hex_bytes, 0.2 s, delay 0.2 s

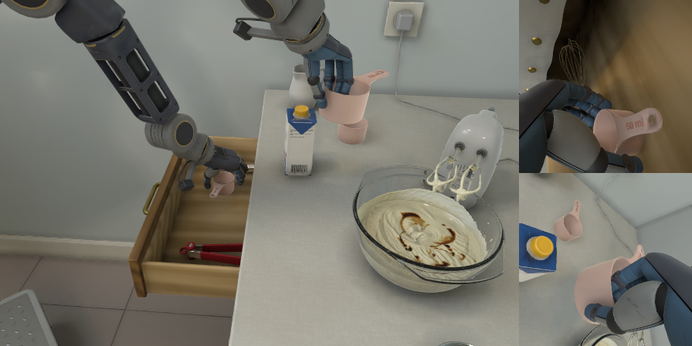R 110 307 621, 12 98 -12, 71 0 70, 0, tips 12 32 104, 17 44 105, 3 42 103, -10 42 103. L -73 590 772, -9 94 33, -96 0 -28, 59, tips 13 -3 104, 18 -75 106, 3 -75 105, -11 -75 102. Camera 1237, 1 59 81, 100 -1 0

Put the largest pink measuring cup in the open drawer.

9D86737FE7C47FB6D7FF68008008008008008008008008008008008007237ED62E7FF80781E4158008008008007EE8008007EE8008007E4800
